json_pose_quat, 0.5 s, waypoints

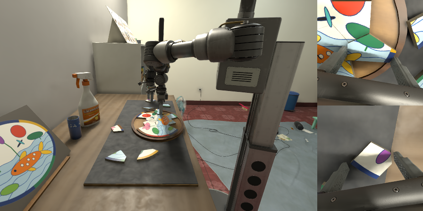R 618 -320 36, 0 0 -100, 59 -81 0, 95. L 455 -87 49, 0 0 -100, 36 -93 0, 91. Camera 153 883 449, 29 -89 -34, -95 -32 2
{"right": {"position": [0.618, -0.320, 0.036], "rotation": [0.001, -0.952, -0.308, -0.002], "gripper": 0.095}, "left": {"position": [0.455, -0.087, 0.049], "rotation": [0.001, -0.983, -0.184, 0.000], "gripper": 0.091}}

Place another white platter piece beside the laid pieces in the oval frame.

{"right": {"position": [0.618, -0.320, 0.033], "rotation": [0.000, -0.951, -0.308, -0.002], "gripper": 0.075}, "left": {"position": [0.455, -0.087, 0.046], "rotation": [0.001, -0.984, -0.180, 0.000], "gripper": 0.106}}
